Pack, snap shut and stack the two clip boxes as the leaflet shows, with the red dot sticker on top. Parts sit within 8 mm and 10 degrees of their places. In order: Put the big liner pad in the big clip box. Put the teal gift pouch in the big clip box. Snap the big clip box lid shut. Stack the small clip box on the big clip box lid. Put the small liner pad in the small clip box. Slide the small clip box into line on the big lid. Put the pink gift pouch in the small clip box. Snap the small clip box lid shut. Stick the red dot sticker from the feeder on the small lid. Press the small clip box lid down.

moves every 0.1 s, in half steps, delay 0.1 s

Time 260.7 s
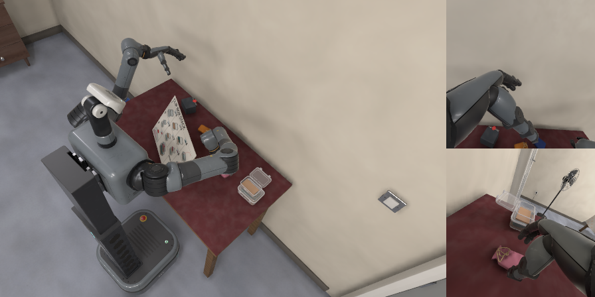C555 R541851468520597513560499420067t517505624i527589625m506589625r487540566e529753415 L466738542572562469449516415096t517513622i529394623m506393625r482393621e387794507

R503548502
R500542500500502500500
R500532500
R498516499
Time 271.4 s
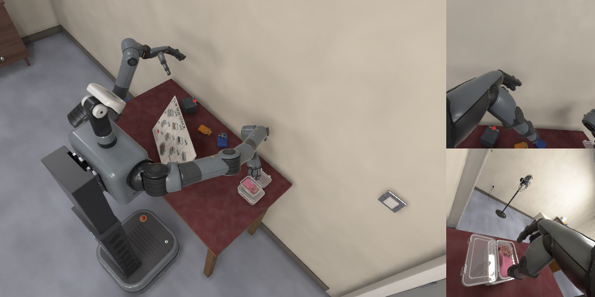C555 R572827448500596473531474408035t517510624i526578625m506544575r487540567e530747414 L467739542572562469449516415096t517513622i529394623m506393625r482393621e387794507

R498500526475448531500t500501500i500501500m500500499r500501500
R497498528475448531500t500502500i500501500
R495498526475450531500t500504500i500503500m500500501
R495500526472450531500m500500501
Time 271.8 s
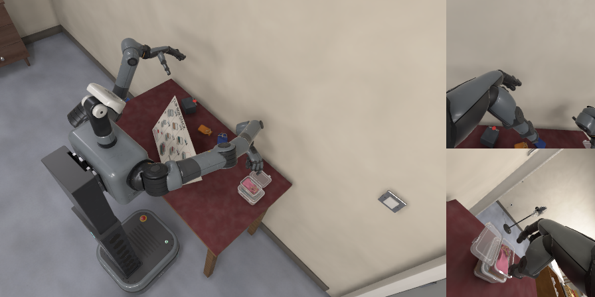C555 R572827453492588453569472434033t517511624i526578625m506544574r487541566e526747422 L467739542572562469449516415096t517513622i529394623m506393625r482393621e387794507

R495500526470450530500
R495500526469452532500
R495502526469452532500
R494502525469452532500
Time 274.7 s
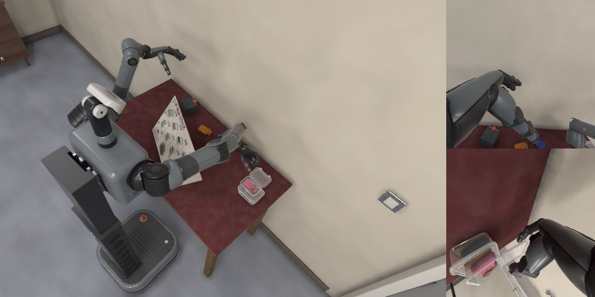C555 R576838461539530413571550549032t517513624i526579625m506544575r487541567e523750427 L467739542572562469449516415096t517513622i529394623m506393625r482393621e387794507

R498460486504502498500
R508470479505504496500
R523484472508508493500
R534494470510510493500
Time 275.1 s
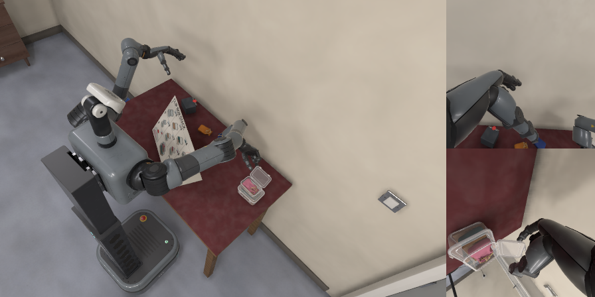C555 R577830457538532413573547549032t517513624i526579625m506544575r487541567e527743422 L466739542572562469449516415096t517513622i529394623m506393625r482393621e387794507

R529496471510508493500
R519494474509508494500
R505492484506506495500
R494490488506504495500
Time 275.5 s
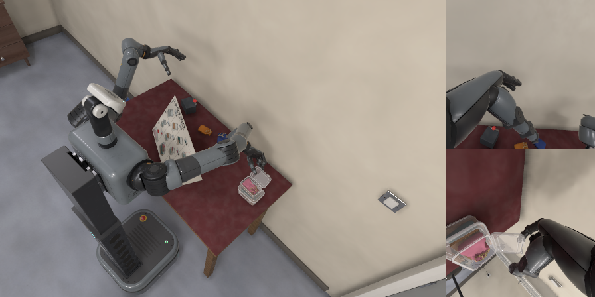C555 R582829451534536413579540547032t517513624i526579625m506544575r487541567e529740418 L467739542572562469449516415096t517513622i529394623m506393625r482393621e387794507

R490488490506504495500
R490490490506506495500
R489492492505506496500
R493492492505504496500
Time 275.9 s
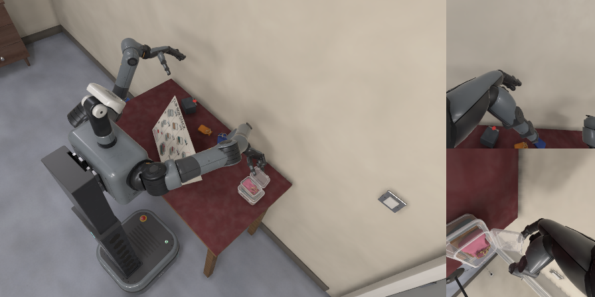C555 R580827449532539414582534546032t517513624i526579625m506544575r487541567e530737416 L466739542572562469449516415096t517513622i529394623m506393625r482393621e387794507

R496494495
hold
hold
hold
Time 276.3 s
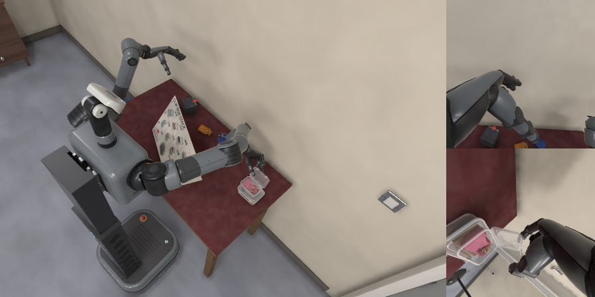C555 R579826449532541414583532546032t517513624i526579625m506544575r487541567e530736415 L466739542572562469449516415096t517513622i529394623m506393625r482393621e387794507

R495498496503502500500
R489494492505504496500
R488494489506506495500
R488496489506506495500
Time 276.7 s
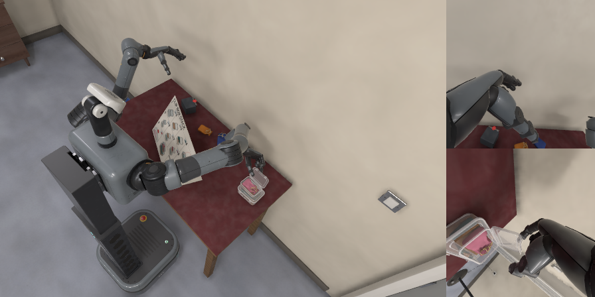C555 R577825447531543415584529545032t517513624i526579625m506544575r487541567e531735413 L466739542572562469449516415096t517513622i529394623m506393625r482393621e387794507

R487496488506504495500
R487498488506504495500
R487500488505506496500
R485502487505506496500
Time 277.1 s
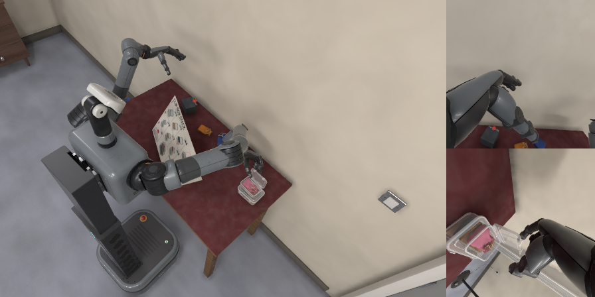C555 R574825445529546416587524543032t517513624i526579625m506544575r487541567e532733411 L466739542572562469449516415096t517513622i529394623m506393625r482393621e387794507

R485504487508504496500
R483506485508504496500
R483506485505504496500
R482508484502504497500
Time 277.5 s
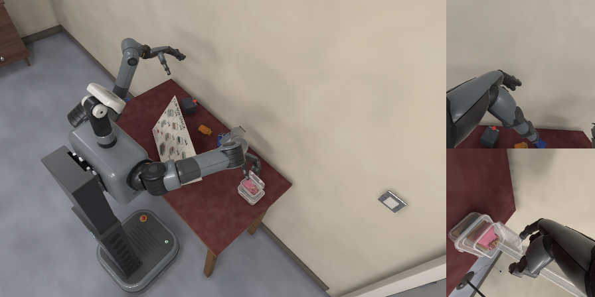C555 R571826442528549417589519542032t517513624i526579625m506544575r487541567e532732409 L466739542572562469449516415096t517513622i529394623m506393625r482393621e387794507

R483512483
R483514483501502498500
R485514484
R485514484
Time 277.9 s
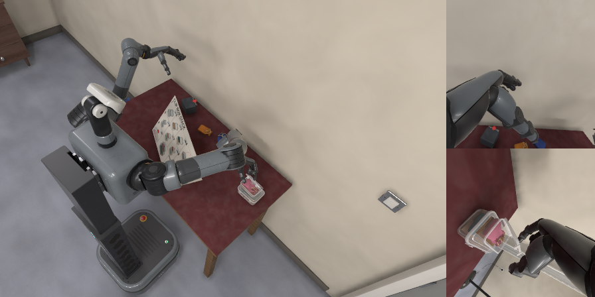C555 R567829438528550418590517540032t517513624i526579625m506544575r487541567e533733408 L467739542572562469449516415096t517513622i529394623m506393625r482393621e387794507

R483514485
R485516487
R487520488
R488520489
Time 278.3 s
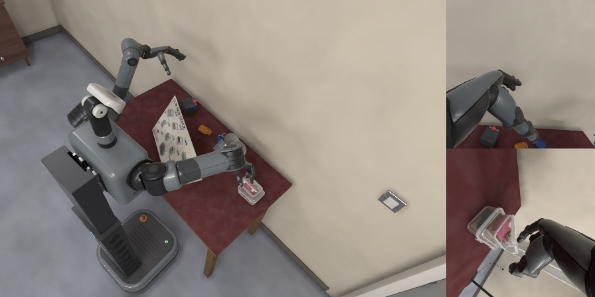C555 R564833435527549418590517540032t517513624i526579625m506544575r487541567e533734408 L466739542572562469449516415096t517513622i529394623m506393625r482393621e387794507

R490518490
R492518491
R494518495
R495516496
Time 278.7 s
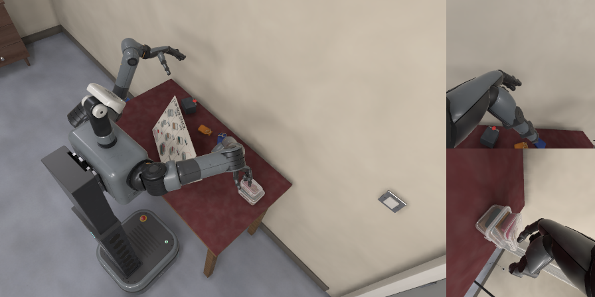C555 R562837433528549417590517540032t517513624i526579625m506544575r487541567e533736409 L466739542572562469449516415096t517513622i529394623m506393625r482393621e387794507

R497510498
hold
hold
hold
R498502499
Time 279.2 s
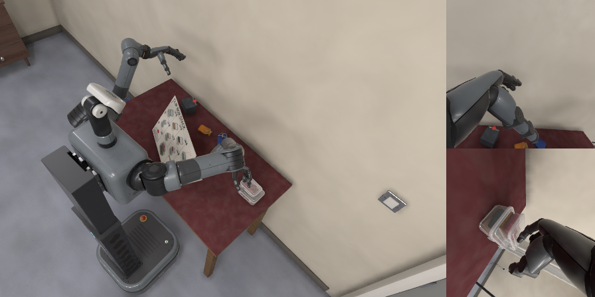C555 R562838433528549418590517540031t517513624i526579625m506544575r487541567e533737409 L466739542572562469449516415096t517513622i529394623m506393625r482393621e387794507

R498504499
R500506500
hold
R498508499
hold
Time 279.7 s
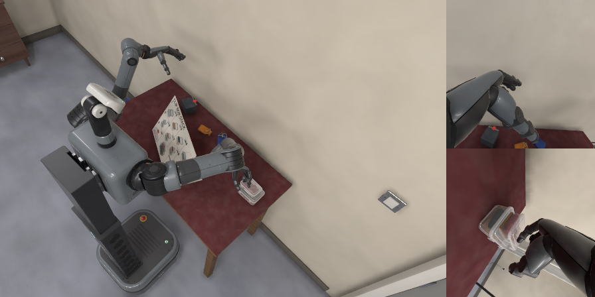C555 R562838433528549418590516540031t517513624i526578625m506544575r487541567e533738409 L466738542572562469449516415096t517513622i529394623m506393625r482393621e387794507

Ri500502500
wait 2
R500506497i500502500
R505506494i500503500
R507504490
R509504487
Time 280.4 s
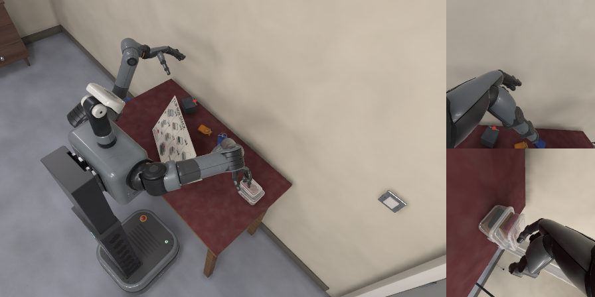C555 R562838432528549418590516540031t517513624i526578625m506544575r487541567e533737409 L466739542572562469449516415096t517513622i529394623m506393625r482393621e387794507

R511504488
hold
R504504495i501504500
hold
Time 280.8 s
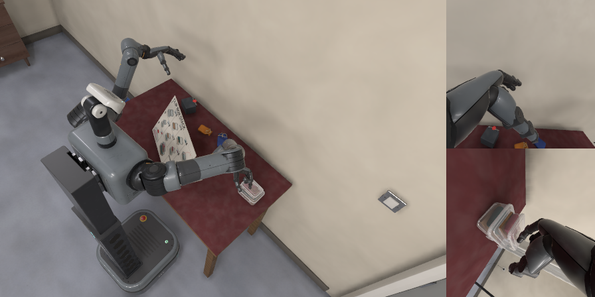C555 R563838431528549418590517540031t517513624i526578624m506544575r487541567e533737408 L466739542572562469449516415096t517513622i529394623m506393625r482393621e387794507

hold
Ri501505501
R504504495
R508504493
R508506493
R506506495
hold
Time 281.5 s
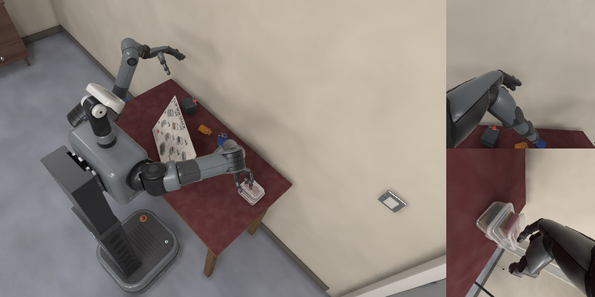C555 R564838431528550418590517540031t517513624i526579625m506544575r487541567e534737407 L466738542572562469449516415096t517513622i529394623m506393625r482393621e387794507

hold
hold
R504488495
R502470497
R503456500i500500499
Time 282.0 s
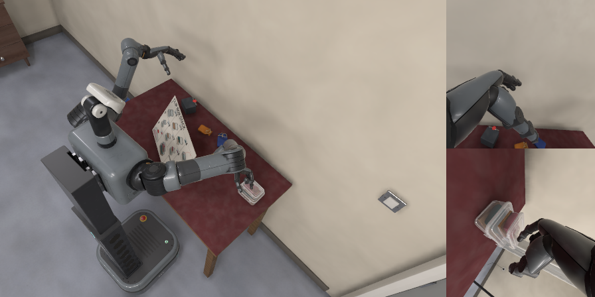C555 R565835430528549418590517540033t517513624i527583625m506544575r487541567e534734406 L467739542572562469449516415096t517513622i529394623m506393625r482393621e387794507

R500454500i500497500
R498460499
R500470500i500498500
hold
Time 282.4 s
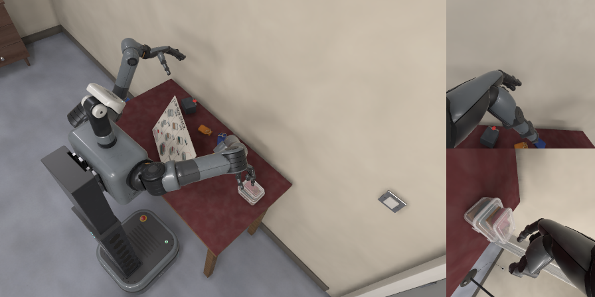C555 R565827430528550418590517540032t517513624i527580625m506544575r487541567e534729402 L466738542572562469449516415096t517513622i529394623m506393625r482393621e387794507

R500496500
hold
R500500500
R501496498502500501500
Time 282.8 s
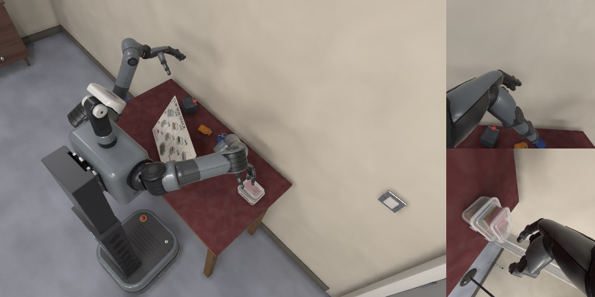C555 R565826430527549417590517540031t517513624i526579625m506544575r487541567e534728402 L467739542572562469449516415096t517513622i529394623m506393625r482393621e387794507

R505476494509506502500
R507452488514512501500
R510428480520518500500
R510414473524522501500
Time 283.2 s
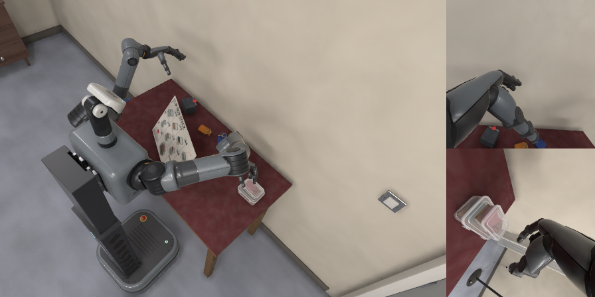C555 R566817428521558421593514535031t517513624i526579625m506544575r487541567e535721393 L467739543572562469449516415096t517513622i529394623m506393625r482393621e387794507

R511408471523522499500
R510412470520522497500
R508432476512518497500
R506454485507512498500
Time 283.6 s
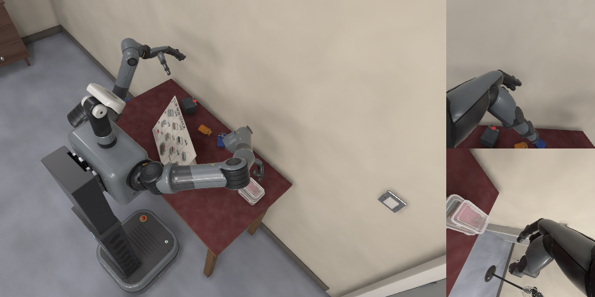C555 R568799422510569429597508522031t517513624i526579625m506544575r487541567e532713377 L466738542572562469449516415096t517513622i529394623m506393625r482393621e387794507

R505476494
R503492500500502500500
hold
hold
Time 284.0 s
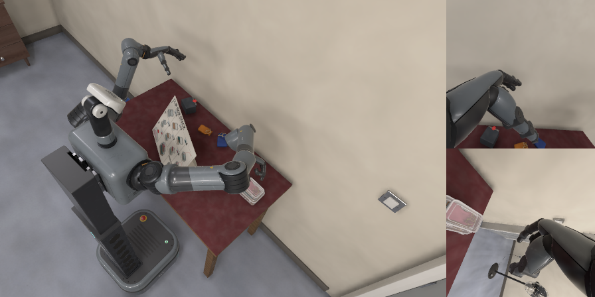C555 R568796421508570429598508519031t517513624i526579625m506544575r487541567e532712374 L467739542572562469449516415096t517513622i529394623m506393625r482393621e387794507

hold
B501500506
B503500515
B504500528
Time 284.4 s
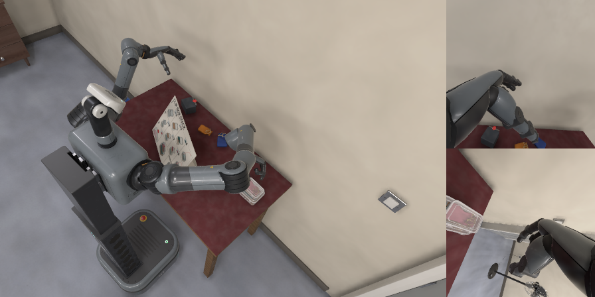C555 R568796424510570429598508521031t517513624i526579625m506544575r487541567e533712377 L465738543573562470451516415096t517513622i529394623m506393625r482393621e386794507

R499500504 L496502505 B506500540
B508500550
R498498506 B509501557
B510501565
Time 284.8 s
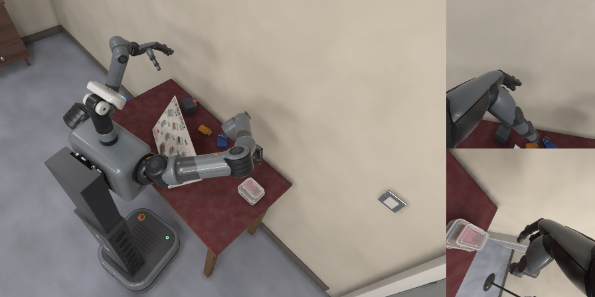C555 R566796449519570431594508534031t517513624i526579625m506544575r487541567e537712397 L446739552576562480463516409096t517513622i529394623m506393625r482393621e374794505

B512501571
L497500500 B513501575
R499500502 B513501579
B513501582
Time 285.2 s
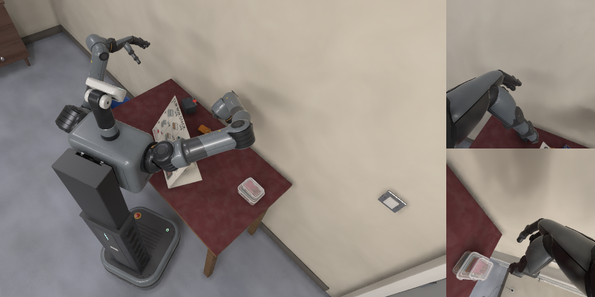C555 R555796486534570437584508553031t517513624i526579625m506544575r487541567e538712429 L416739561578562497484516403096t517513622i529394623m506393625r482393621e355794499

B513501581
B513501579
B512501575
B512501570
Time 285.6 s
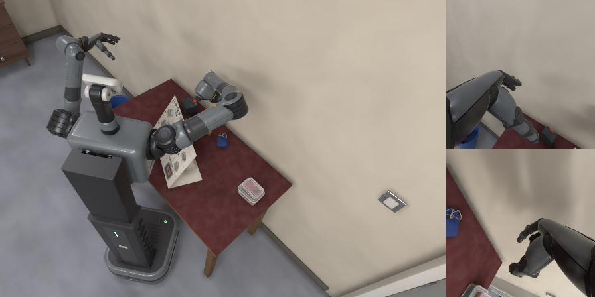C555 R535796522547570446569508572031t517513624i526579625m506544575r487541567e532712463 L382739563577562515507516402096t517513622i529394623m506393625r482393621e337794488

B511501564
B509501555
B508501547
R501498496 L502498497 B506501536
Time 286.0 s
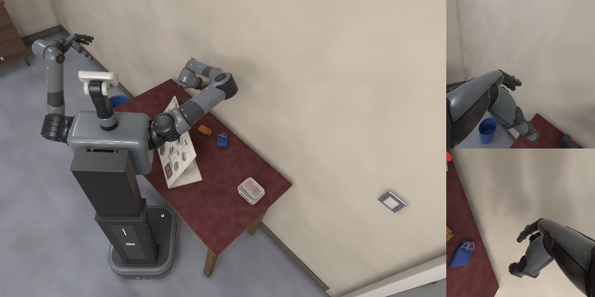C555 R515796546556570455556508583031t517513624i526579625m506544575r487541567e522712487 L357739559573562529524516404096t517513622i529394623m506393625r482393621e326794478

R504500495 L504498498 B504500525
L506498499 B503500513
R505500496 L506498499
hold
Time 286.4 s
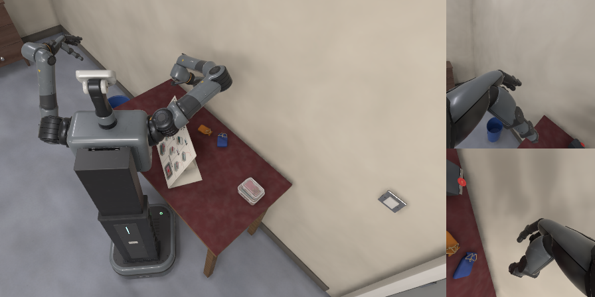C555 R508796551558570458552508585031t517513624i526579625m506544575r487541567e518712493 L350739558572562532529516406096t517513622i529394623m506393625r482393621e323794475

hold
hold
hold
hold
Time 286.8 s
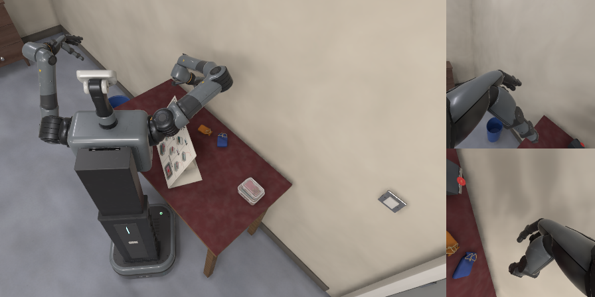C555 R509796551558570458552508585031t517513624i526579625m506544575r487541567e519712493 L351739558572562532528516406096t517513622i529394623m506393625r482393621e324794475

hold
hold
hold
Rt500495500i501505501
Rt500490501i501515502
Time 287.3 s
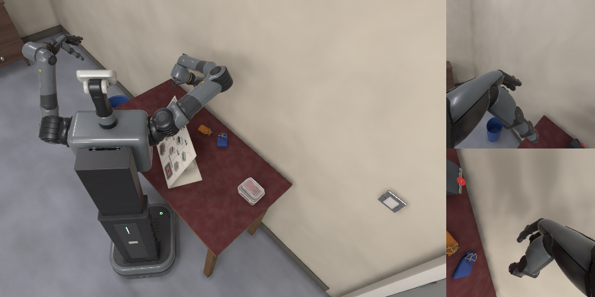C555 R509796551558570458552508585032t517513624i527579625m506544575r487541567e519712493 L351739558572562532528516405096t517513622i529394623m506393625r482393621e324794475

Rt500480499i502519500
Rt500480498i501516498
Ri501509498
Rt500493498i501506498
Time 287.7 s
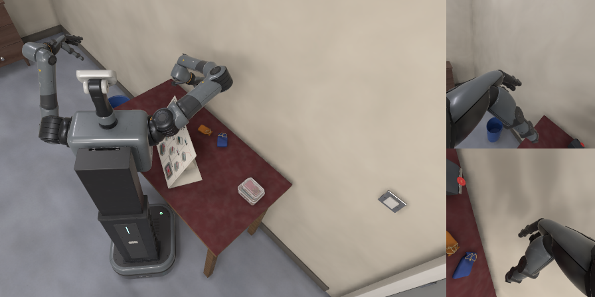C555 R509796551558570458552508585064t517492623i529601625m506544575r487541567e519712493 L351739558572562532528516405096t517513622i529394623m506393625r482393621e324794475

Rt500497499
Ri500502499
R497500500500502500500t500508502i500499500
R482510511505512504500t500514502i499495500
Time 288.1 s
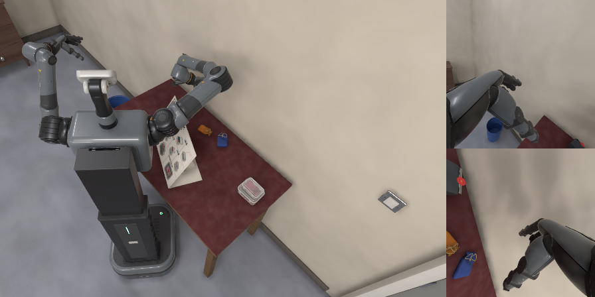C555 R509796551558570458552508585068t517488622i529601625m506544575r487541567e519712493 L351739558572562532528516406096t517513622i529394623m506393625r482393621e324794475

R462524524514524508500t500516498i499491500
R447544538523536509500t500512494i499494498
R441560546530544510500t500511488
R444570548534548508500t501512486i500495492
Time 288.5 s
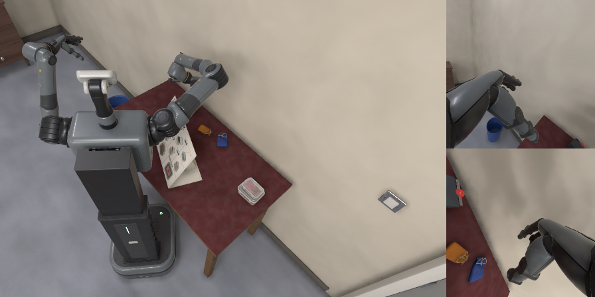C555 R500803557545578457569501573043t517507619i527590625m506544575r487541567e509718505 L351738558572562532528516406096t517513622i529394623m506393625r482393621e324794475

R451572546538548506500t500511490i499490486
R460570545539548504500i499489486
R467568545539548504500i499490491
R474566548538548508500t500503499i500500501
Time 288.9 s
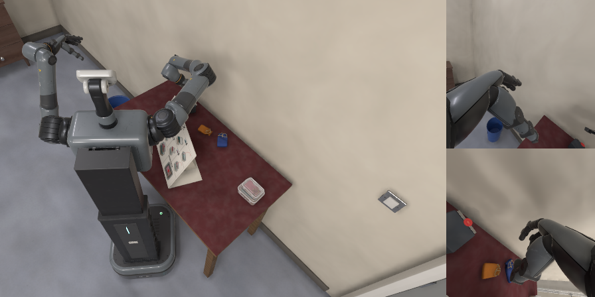C555 R489820568527590467590488541025t517519607i527578610m506544575r487541567e497731515 L351739558572562532528516406096t517513622i529394623m506393625r482393621e323794475

R480564550537548510500t500504500i500500501m500500498r500500498
R489562552535550513500t500499501i500498499m500500501r500499500
R499558552533550517500t500499500i499495496m500500499r500500499
R513554549530546520500i500496498m500500498r500500498
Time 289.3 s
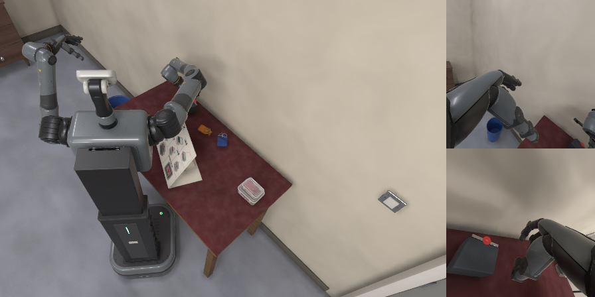C555 R484834579511598485599490501022t517521608i526575610m506544574r487540566e489745519 L351739558572562532528516406096t517513622i529394623m506393625r482393621e324794475

R522550548526542522500t500499500i500499500m500500501r500500501
R524538538519534519500t500501500i500498500m500500499r500499500
R521526525512522514500t501500500i500499500m500500502r500500502
R511512513508510509500t500501500i500500501m500500501
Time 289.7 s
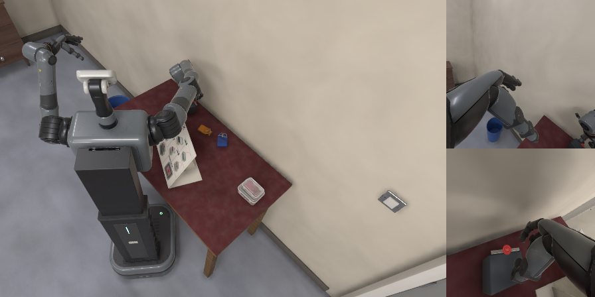C555 R488844589494600500596505471020t517520607i526572609m506544574r487540566e484756518 L351739558572562532528516406096t517513622i529394623m506393625r482393621e324794475

R504502505i500501500
hold
hold
Rt500499500
